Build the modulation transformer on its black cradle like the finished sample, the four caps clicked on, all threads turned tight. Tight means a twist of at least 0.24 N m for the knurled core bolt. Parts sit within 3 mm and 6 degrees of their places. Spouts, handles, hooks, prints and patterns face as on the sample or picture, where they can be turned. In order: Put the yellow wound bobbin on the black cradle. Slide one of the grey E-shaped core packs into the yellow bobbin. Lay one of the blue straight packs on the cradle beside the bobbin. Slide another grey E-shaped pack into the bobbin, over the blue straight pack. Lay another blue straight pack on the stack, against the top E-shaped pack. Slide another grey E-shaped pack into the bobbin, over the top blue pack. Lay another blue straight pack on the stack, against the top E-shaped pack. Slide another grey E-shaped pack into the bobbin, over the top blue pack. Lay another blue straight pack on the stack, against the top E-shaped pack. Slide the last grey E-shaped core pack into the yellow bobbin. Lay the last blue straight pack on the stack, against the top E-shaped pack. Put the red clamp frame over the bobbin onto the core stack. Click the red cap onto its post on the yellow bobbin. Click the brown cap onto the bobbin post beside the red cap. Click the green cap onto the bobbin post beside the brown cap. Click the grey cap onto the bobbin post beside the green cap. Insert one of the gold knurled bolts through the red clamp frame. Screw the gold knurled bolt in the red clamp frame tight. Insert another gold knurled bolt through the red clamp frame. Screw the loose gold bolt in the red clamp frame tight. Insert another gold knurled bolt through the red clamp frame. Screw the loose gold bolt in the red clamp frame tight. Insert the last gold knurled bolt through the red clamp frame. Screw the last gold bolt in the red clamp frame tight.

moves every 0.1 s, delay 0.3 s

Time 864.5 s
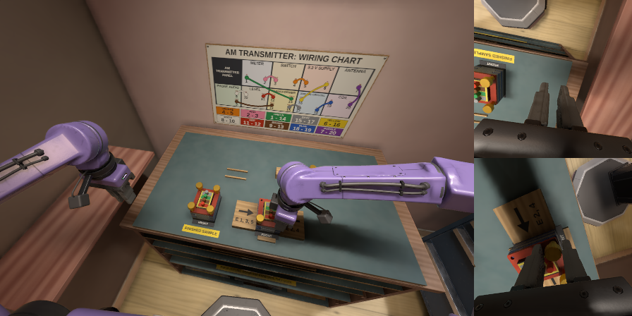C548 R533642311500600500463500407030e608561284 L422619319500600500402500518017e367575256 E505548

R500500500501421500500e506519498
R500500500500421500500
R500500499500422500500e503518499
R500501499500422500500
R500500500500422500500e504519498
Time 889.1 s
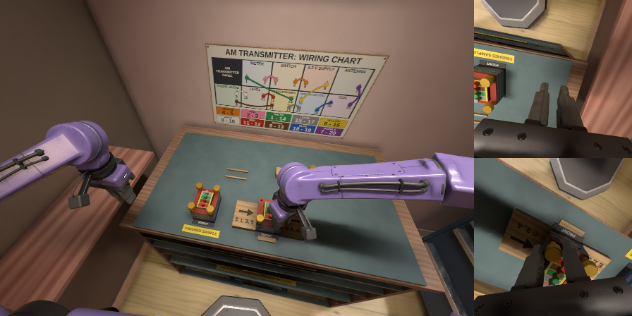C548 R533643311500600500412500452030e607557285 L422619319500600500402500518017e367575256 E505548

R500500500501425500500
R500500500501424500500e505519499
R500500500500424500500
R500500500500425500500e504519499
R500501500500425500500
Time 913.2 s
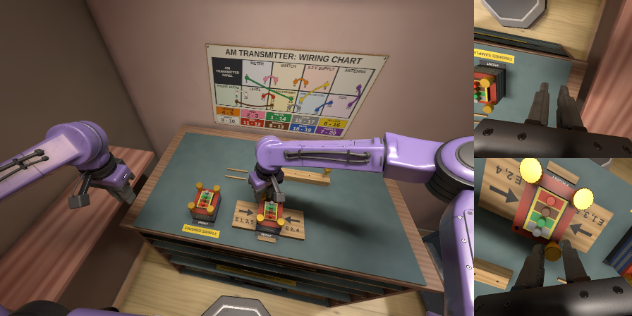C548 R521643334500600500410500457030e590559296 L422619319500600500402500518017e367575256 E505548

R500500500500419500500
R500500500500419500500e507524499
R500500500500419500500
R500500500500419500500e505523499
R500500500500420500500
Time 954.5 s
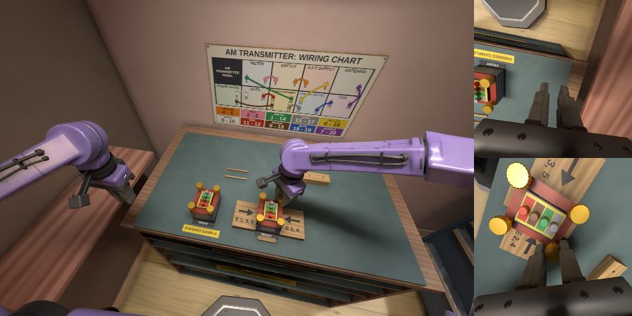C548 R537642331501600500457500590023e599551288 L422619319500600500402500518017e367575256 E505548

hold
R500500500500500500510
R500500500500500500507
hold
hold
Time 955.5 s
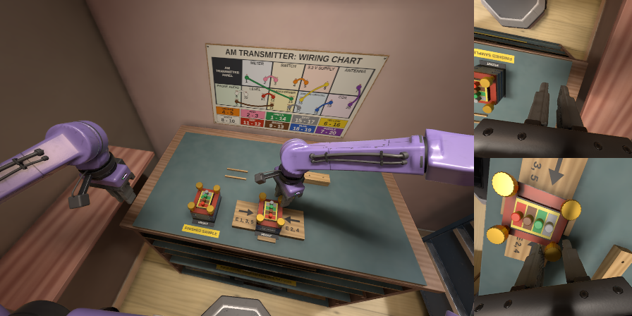C548 R537642331500600500466500594030e598549288 L422619319500600500402500518017e367575256 E505548

R500500500500420500500e513525500
R500500500500419500500
R500500500500419500500e509524500
R500500500500419500500
R500500500500419500500e508522499
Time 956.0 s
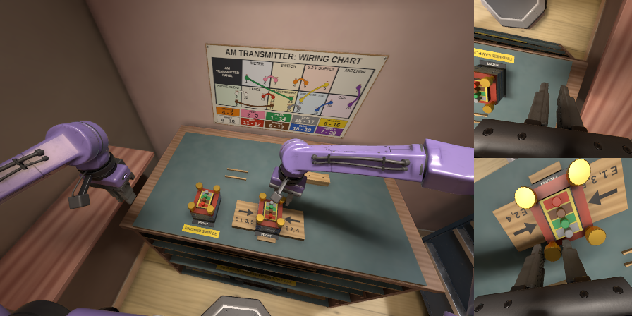C548 R537643331500600500404500530030e602556288 L422619319500600500402500518017e367575256 E505548

R500500500500419500500
R501500500500419500500e506521499
R501500500500419500500
R500500500500419500500e506520498
R500500500500419500500
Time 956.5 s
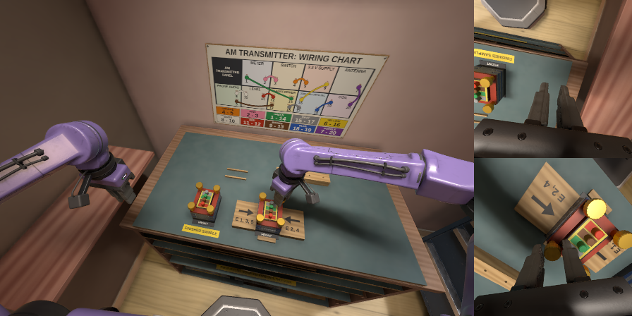C548 R537642331500600500431500427030e605565288 L422619319500600500402500518017e367575256 E505548

R500501500501419500500e503519499
R500500500501419500500
R500500500501419500500e503519498 Le499499500
R500500500500420500500
R500500500500420500500e502519498
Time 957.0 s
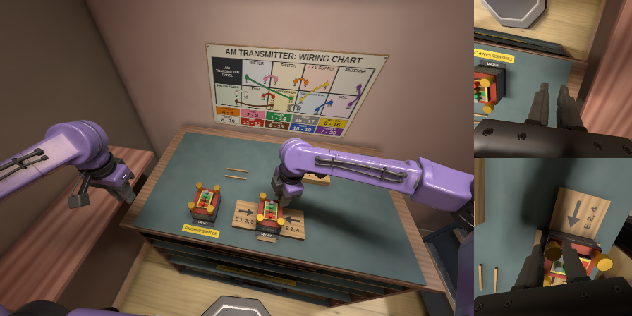C548 R537642331500600500535500406030e607572287 L422619319500600500402500518017e367575256 E505548

R500500500500420500500
R500500500500419500500e501518498
R500500500500419500500
R500500500500419500500e500518498
R500500500500423500470
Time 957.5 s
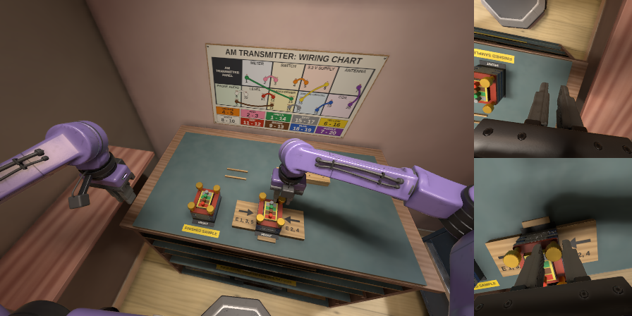C548 R537642331500600500598500478030e608579287 L422619319500600500402500518017e367575256 E505548

R500500500500443500500
hold
hold
R500500500500501500500
R500500500500524500500e502497499
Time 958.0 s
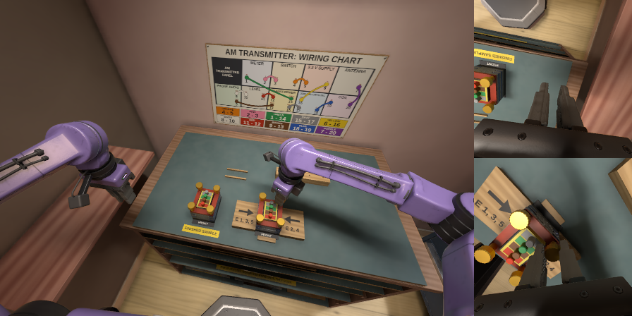C548 R537642331500600500563500578023e608585286 L422619319500600500402500518017e367575256 E505548

R500500500500549500500
R500501500501569500500e502489500
R500501500501578500500
R500501499500581500500e500488501
R500501499500581500500
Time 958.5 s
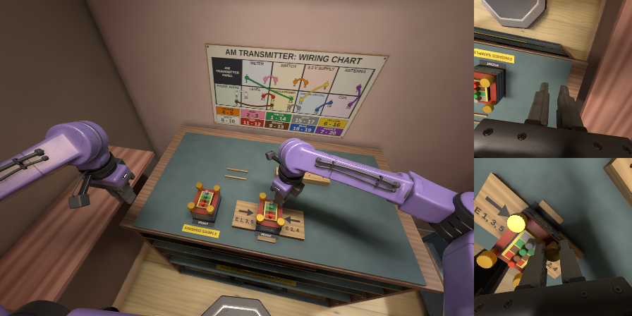C548 R537642331500600499580500561023e608584287 L422619319500600500402500518017e367575256 E505548

R500501499500582500500e500485501
R500501499500582500500
R499501499500582500500e498484502
R499501499500582500500
R499501500500582500500e497485502
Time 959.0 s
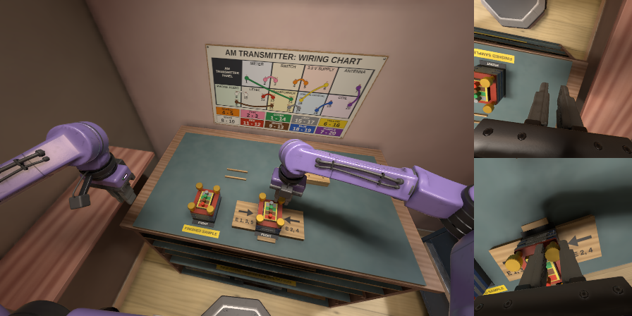C548 R537643331500600500590500456023e608579287 L422620319500600500402500518017e367575256 E505548

R499501500499582500500
R499501500499582500500e496485502
R499501500499582501500
R499501500499582501500e494483502
R499501500500582501500
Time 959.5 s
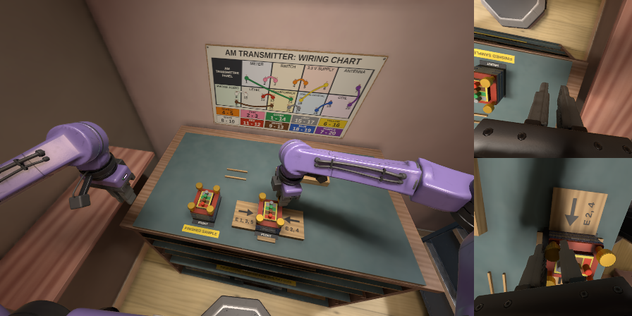C548 R537643331500600501500501400023e607572288 L422620319500600500402500518017e367575257 E505548

R499501500500582501500e494482501
R499501501499582501500
R499501501499582501500e492481501
R499501501500582501500e491481501
R500501501500582501500
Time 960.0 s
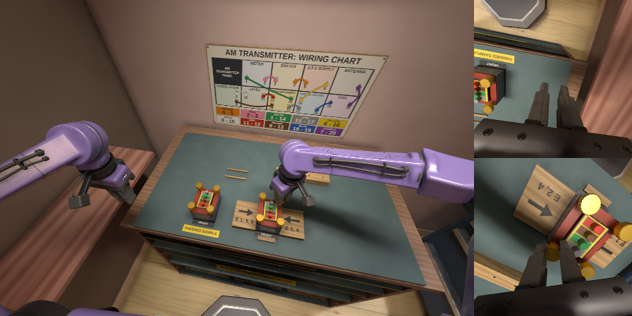C548 R537643331501600501415501447023e605564288 L422619319500600500402500518017e367575257 E505548

R500501501500582501500e490480500
R500501501500582501500
R500501501500578501500e489480499
R500501501500557500500
R500500501500533500500
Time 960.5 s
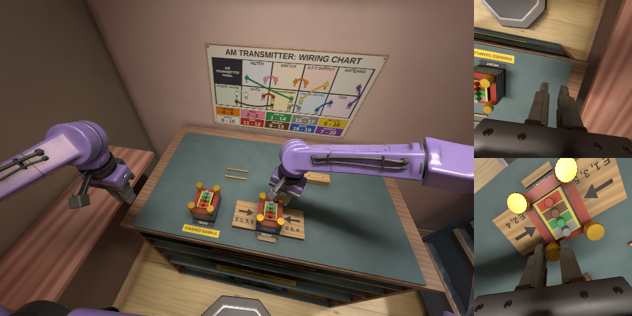C548 R537643331501600500422500562023e601555288 L422619319500600500402500518017e367575257 E505548

hold
hold
hold
hold
R501500500500500500510
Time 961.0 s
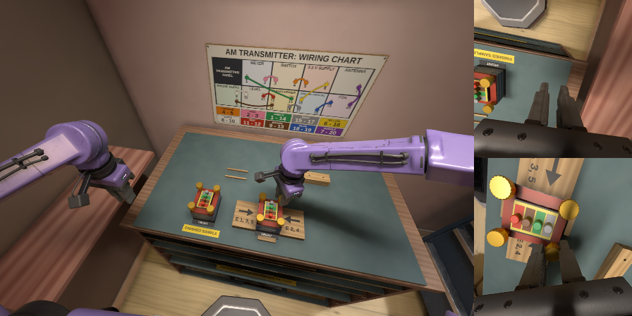C548 R537642331500600500472500596023e598549288 L422619319500600500402500518017e367575256 E505548

R501500500500500500507
hold
R500500500
R500500500500487500500
R499500500500463500500e507512501
R500500500500439500500e511520501
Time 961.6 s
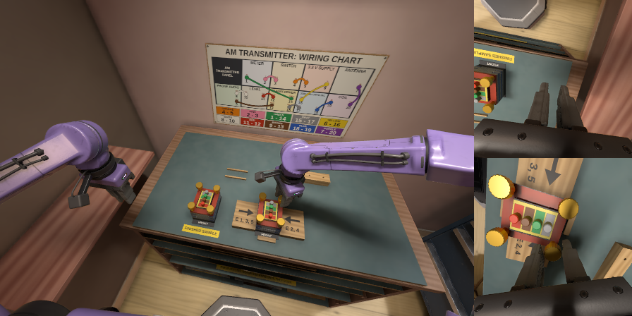C548 R537642331500600500472500596030e598549288 L422619319500600500402500518017e367575256 E505548

R500501500500425500500
R501501500500420500500e513524500
R500500500500419500500
R500500500500419500500e510523500
R500500500500419500500e510523499
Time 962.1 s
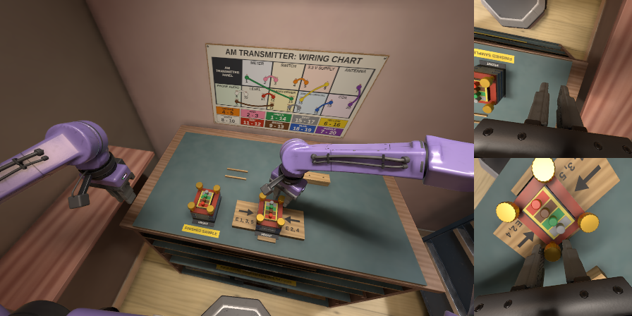C548 R537642331500600500421500562030e601554288 L422619319500600500402500518017e367575256 E505548

R501500500500419500500
R500500500500418500500e506521500
R500500500500418500500
R500500500500418500500e504521500
R500500500500419500500
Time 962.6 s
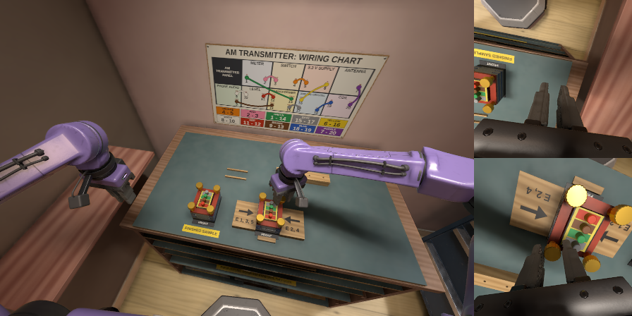C548 R537643331500600500410500457030e605563288 L422619319500600500402500518017e367575256 E505548

R500500500500419500500e504521499
R500500500501419500500
R500500500501418500500e503519499
R500500500501418500500
R500500499500418500500e501519499
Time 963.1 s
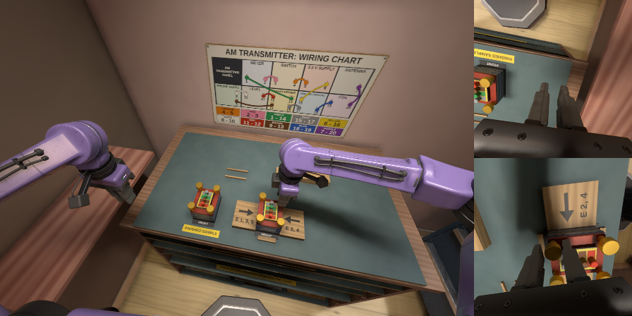C548 R537642331500600500489500401030e607570288 L422619319500600500402500518017e367575256 E505548

R500501500500418500500
R501501500500419500500e500519499
R501500500500419500500
R501500500500419500500e502518497
R500500500500418500500
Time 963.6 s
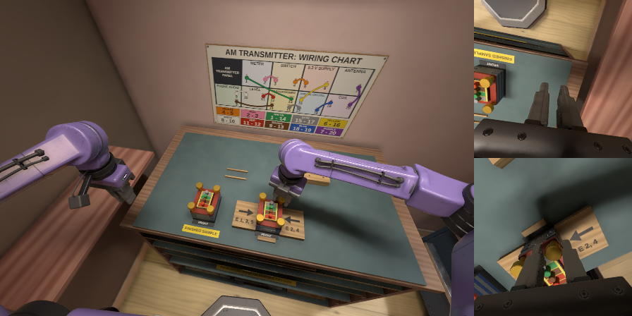C548 R537643331500600500590500457030e608577287 L422619319500600500402500518017e367575256 E505548

R500500500500418500500e499520498
R500500500500432500470
R500500500500456500500
R500500500500479500500
hold
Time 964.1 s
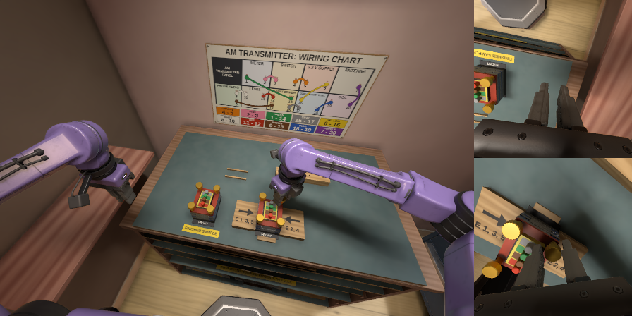C548 R537643331500600500585500553030e608584287 L422619319500600500402500518017e367575256 E505548

R500500500500511500500
R500500500500537500500
R500500500500560500500e501489501
R500500500500575500500
R500500500500580500500e501485501
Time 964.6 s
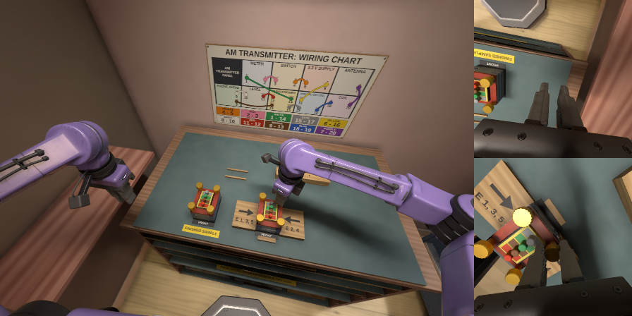C548 R537643331500600500563500578023e608586286 L422619319500600500402500518017e367575256 E505548

R500500500500582500500e501483501
R500500499500582500500
R500500499500582500500e500484501
R499500499500582500500
R499500500500582500500e499486501
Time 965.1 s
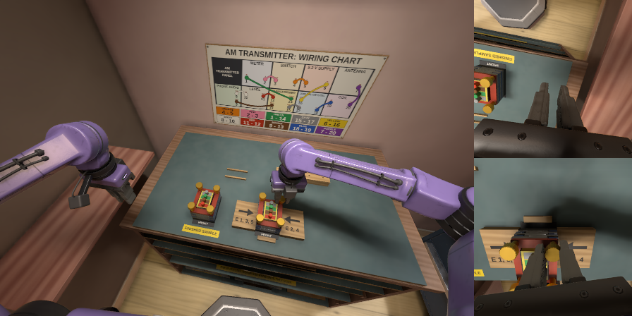C548 R537643331500600500599500489023e608580287 L422619319500600500402500518017e367575256 E505548

R499500500500582500500
R499500500500581500500e498485501
R499500500500582500500
R499500500500582500500e497483501
R499500500500582500500
